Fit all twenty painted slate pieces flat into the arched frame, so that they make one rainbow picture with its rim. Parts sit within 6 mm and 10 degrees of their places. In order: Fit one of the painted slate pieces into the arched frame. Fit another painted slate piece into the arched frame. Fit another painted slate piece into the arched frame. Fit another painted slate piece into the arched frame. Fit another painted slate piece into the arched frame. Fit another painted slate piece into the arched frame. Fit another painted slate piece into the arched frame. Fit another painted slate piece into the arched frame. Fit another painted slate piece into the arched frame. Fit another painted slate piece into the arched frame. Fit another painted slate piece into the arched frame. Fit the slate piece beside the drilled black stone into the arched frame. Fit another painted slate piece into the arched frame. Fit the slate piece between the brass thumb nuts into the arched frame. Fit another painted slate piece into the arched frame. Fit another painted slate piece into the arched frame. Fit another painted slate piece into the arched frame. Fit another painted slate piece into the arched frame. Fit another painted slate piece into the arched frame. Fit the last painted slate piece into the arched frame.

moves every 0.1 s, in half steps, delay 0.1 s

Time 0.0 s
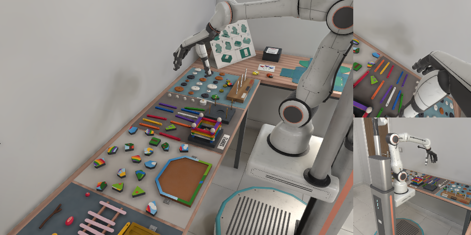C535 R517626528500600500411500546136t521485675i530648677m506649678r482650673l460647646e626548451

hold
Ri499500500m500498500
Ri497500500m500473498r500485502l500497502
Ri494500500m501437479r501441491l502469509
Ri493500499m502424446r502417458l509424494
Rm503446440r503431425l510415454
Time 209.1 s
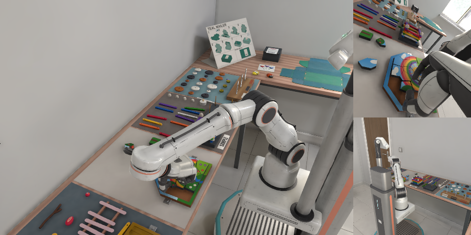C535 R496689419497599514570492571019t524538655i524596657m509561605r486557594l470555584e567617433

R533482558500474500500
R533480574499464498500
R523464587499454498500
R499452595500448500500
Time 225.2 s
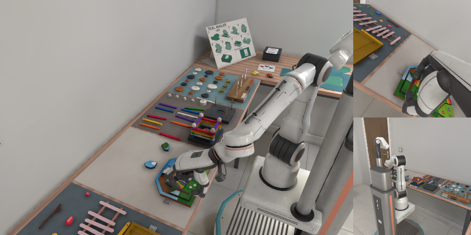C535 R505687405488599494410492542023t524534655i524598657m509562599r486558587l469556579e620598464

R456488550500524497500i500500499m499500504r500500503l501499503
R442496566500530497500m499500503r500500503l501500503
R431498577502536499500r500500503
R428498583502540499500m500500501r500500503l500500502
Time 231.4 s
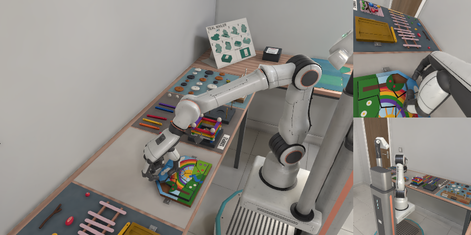C535 R485690424507599493406504467018t524539655i524593657m509564590r485560580l469559572e608598459

R503506500t501509497i501492497m500500499r500501499
R503504500t500503499i500497499m500500499
Rt500499500i500501500m500500501r500499500
Rt500498500m500500501r500499500
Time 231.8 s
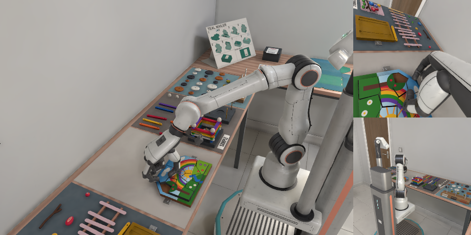C535 R485692424507599493406504467018t524539655i524593657m509564589r486561579l469559572e608598459

Rt500497500i500503500
Rt500497500i500504500m500499504r500499502l501498503
Rm500499508r500499505l500498505
Rm500500508r500499505l501496505
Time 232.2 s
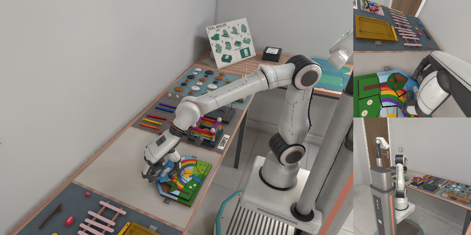C535 R485692424507599493406504467022t524536655i524596657m509563593r486559581l469558574e608598459

Rm500500509r500498509l501498506
Ri499500500m500499507r500499507l501500505
R502490503m500499505r500499506l501500505
R502482503t500502500i500499500m500500503r500500504l501500504
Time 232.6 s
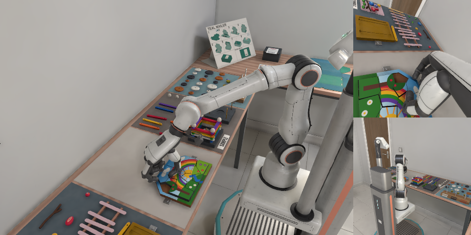C535 R485692424507599493406504467023t524535655i524597657m509562604r486557591l469556581e608598459

R502474509t500504499i501497499m499500500r500500501l501500502
R501470517500496500500t500502500i500498500m500500501r500500501l500500501
R501476537498492501500t500502499i500498499m500500499
R500486558500490503500t500500501i499500500m500500501
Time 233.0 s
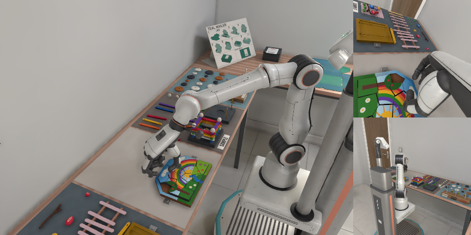C535 R485686426507600493406504465019t524538654i524595656m509562605r486557593l470555584e609598460

R501494578500488503500
R501498591500486503500t500499500i500501500
R501500601498484504500
R499500605499482506500
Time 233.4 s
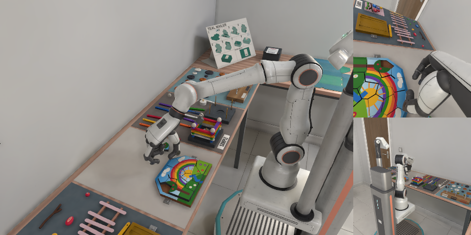C535 R485685444505600493410501456019t524538655i524596656m509562606r486557594l469555584e610598461

R499504602501482504500
R500510600501482504500
R500516587500486503500
R500520571501488502500
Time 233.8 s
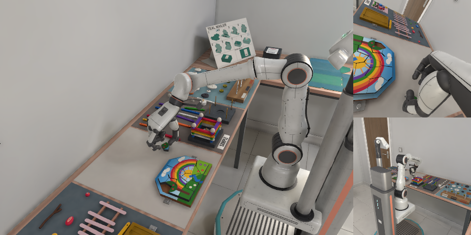C535 R485687466501600492417497444019t524538654i524596656m509562606r486557594l469555584e605598464

R500520546503492500500
R501516524502496499500
R503508510
hold
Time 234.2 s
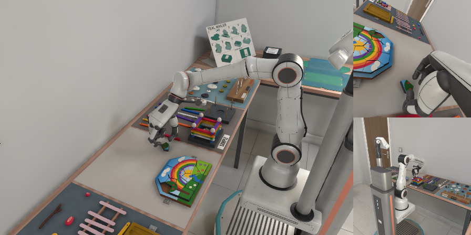C535 R485691475502600492420497440019t524538654i524596656m509562606r486557594l469555584e599599467

R502498499501500502500
hold
hold
hold
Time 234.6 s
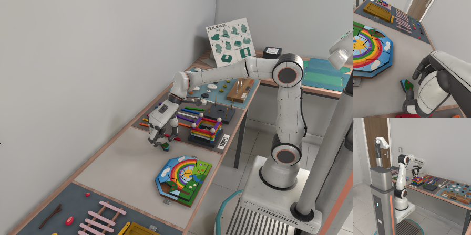C535 R485691475501600493420497440019t524538654i524596656m509562606r486557594l469555584e599599467

hold
R503508500
R502516499
R502516499
R502508499t500503500i500498500
R501504502t500505500i500495500
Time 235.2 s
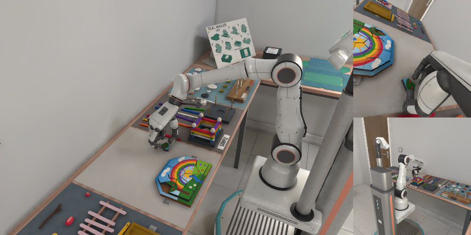C535 R485694474502600493420497440019t524538654i524596656m509562606r486557594l469555584e598600467

hold
Ri500495500
R503498500i500495500
Rt500501500
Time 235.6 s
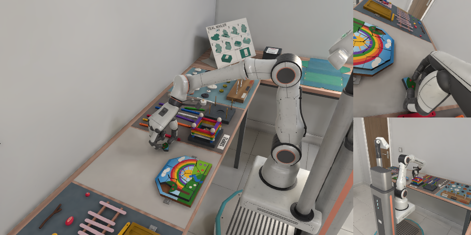C535 R484694475501600493420497440013t524542654i524591656m509562605r486557594l469555584e598600467

Rt500502500i500498500
Rt501501499i501497498m500500499r500500499
Rt501505498i501494497m500500496r500500496l501501497
Rt501508497i502491496m500499495l501501496
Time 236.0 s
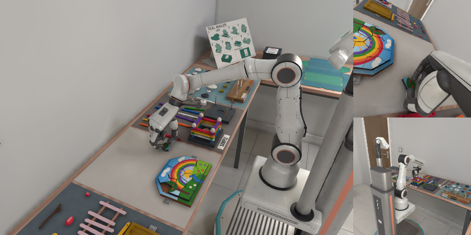C535 R485694474501600493420497440011t524543655i525589657m509561605r486557593l469555584e598600467

R502490499m500500495r500500496
R502480499t501510496i501490496m500500495r500500496l501501496
R503472490i501489496m500500496r500500496
R503470475500502500500t502511496m500500496r500501496l501501497
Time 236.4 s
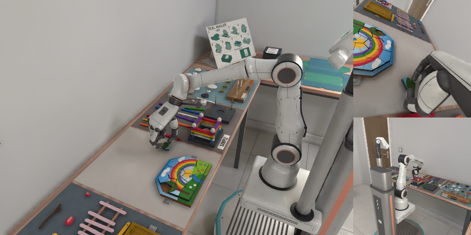C535 R485693474501600493420497440011t524542655i525589656m509561599r486557588l470557580e599599467

R505470448498508501500m500500496r500501496l500501497
R506472424498514501500i502489495m500500496r500501496l500501497
R508478417500524503500m500500496r499501496l500501497
R507488425500532503500m500501497l500501497
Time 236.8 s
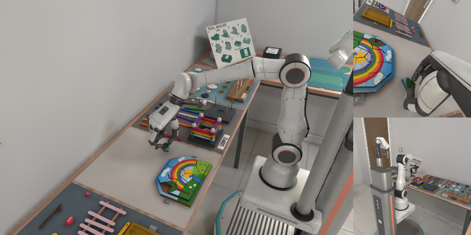C535 R485687464501600492417496445011t524542655i525588657m509561593r486558583l470558575e605598464

R507496441500534503500m500502498r499502498
R507498457500532503500
R506498465498530501500m500502499r500502499
R505498471498528501500
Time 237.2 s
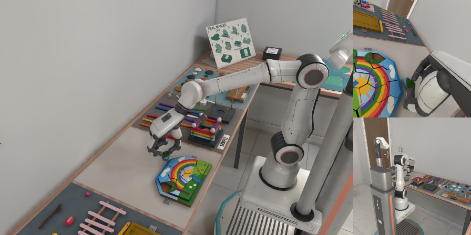C535 R486686450497600493406495467012t524542655i525588657m509563590r486559580l469559572e616598460

R504498476498526501500
R503498478501526502500
R504498479501526502500
R502498480500526500500
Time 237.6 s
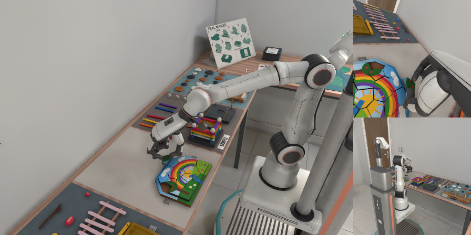C535 R486685444495600493401494487012t524542655i525588657m509564589r486560580l469559572e621598461

R504498482500526500500
R502500480500528500500
R504500479501530502500
R504500479501532502500
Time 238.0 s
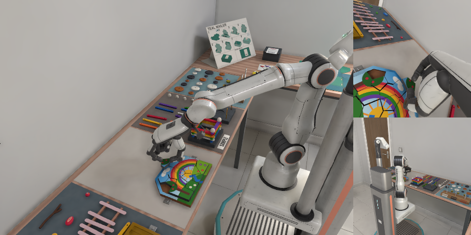C535 R487685440494600494400494507012t524542655i525588657m509564589r486560580l469559572e623598462

R504498479500536500500
R501498479500540500500
R501500476502544499500
R502500473502550499500
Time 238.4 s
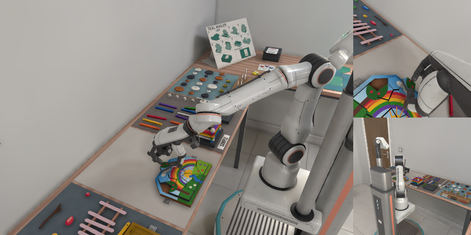C535 R487685435491600496406493533012t524542655i525588657m509564589r486560580l469559572e620598462

R502498470503558500500
R502500468503562500500
R504502466502566499500
R504502466500568497500
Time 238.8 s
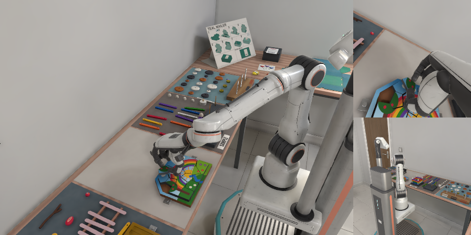C535 R487685429489599501428492569012t524542655i525588657m509564589r486560580l469559572e609598457

R502502468500570497500
R502502468502570496500
R504504469502568496500
R502504470499566496500
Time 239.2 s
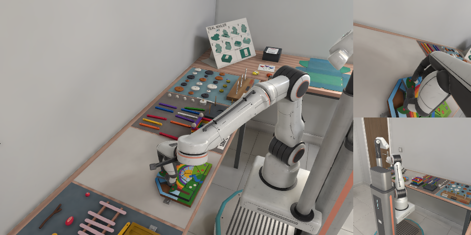C535 R487685422490599506472491596012t524542655i525588657m509564589r486560580l469559572e591603444

R502502473499564496500
R501502476499558496500
R501504479499554496500
R501504482499548496500
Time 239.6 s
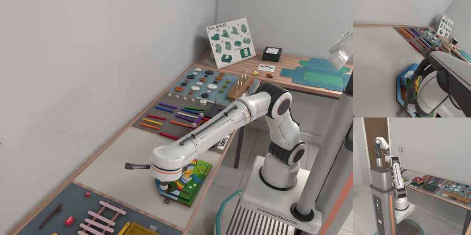C535 R487685416495599510519491598012t524542655i525588657m509564589r486560580l469559572e575612433

R503502485499538498500
R503504488499532498500
R502510493496522498500
R502518496496512498500
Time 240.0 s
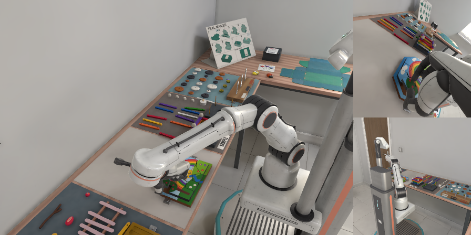C535 R488685413498599512548490587012t524542655i525588657m509564589r486560580l469559572e565621429

R503510500499506498500
hold
hold
hold
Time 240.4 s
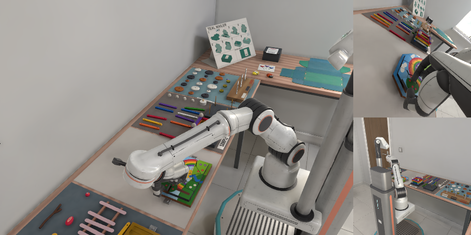C535 R488687412499599511553491584012t524542655i525588657m509564589r486560580l469559572e563622428

hold
R503504500498502501500
R502510499498504501500
R506510501500504500500
R507506502
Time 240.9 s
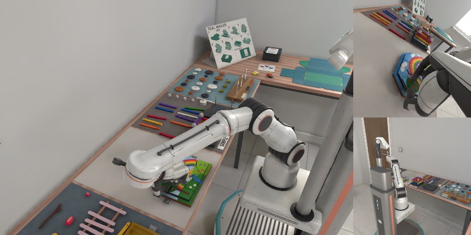C535 R488689412499599510554492584012t524542655i525588657m509564589r486560580l469559572e563623428

R505504503
R504504502
R504504502
R504506502t502509497i502492496
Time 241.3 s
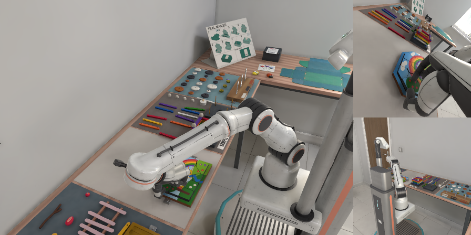C535 R489690412500599511555491583012t524542655i525588657m509564589r486560580l469559572e563622428

Rt500503499i500497499
R502502503t500499500i500501500
Rt500498500
Rt500497500i500503500
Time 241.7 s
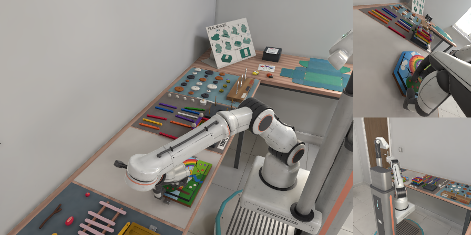C535 R489691412500599511555491583013t524542655i525588657m509564589r486560580l469559572e563622428

Rt500497500
Ri499504500
hold
hold
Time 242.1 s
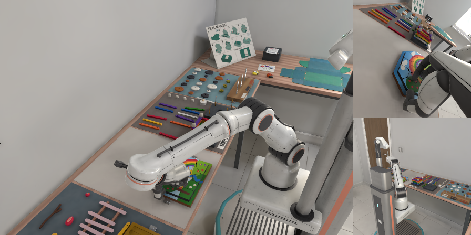C535 R489691412500599511555491583017t524539655i525591657m509564589r486560580l469559572e563622429

R503490500
R504482502t500499500i500502500m500500501r500500501l500500501
R511474514t499493501i499508500m500499507r501497504l499499502
R520472532498500501500m500499508r501497509l500497507
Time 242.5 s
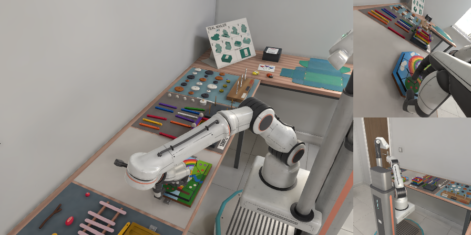C535 R489690412500599511555491583019t524538655i524594657m509564590r486560580l469559572e564622429

R533476555497498502500t499495499i499505499m500500508r500499506l501498505
R541484575496498501500t500499499m500499508r499499504l502498508
R543478591494498502500m500499507r499500503l501499506
R537464596492496503500m500499505
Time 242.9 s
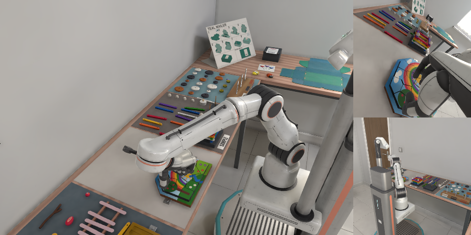C535 R495685423498600508554494584028t523532655i523601656m509563600r486558588l469556579e573612437

R510446587487498506500r500500503l500500502
R477438561484502505500r500500503
R453450502484506505500r500500503
R446468441487510506500
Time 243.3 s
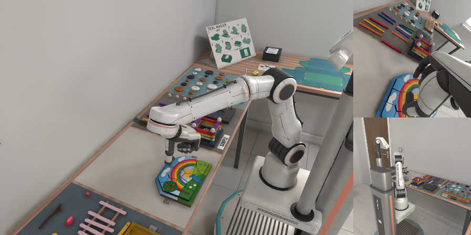C535 R497675440494600498553505585028t523532655i523601656m509562605r486557592l469555584e584605448

R458480401489514506500
R482490387489514506500
R504494379489514506500
R521494379489514506500
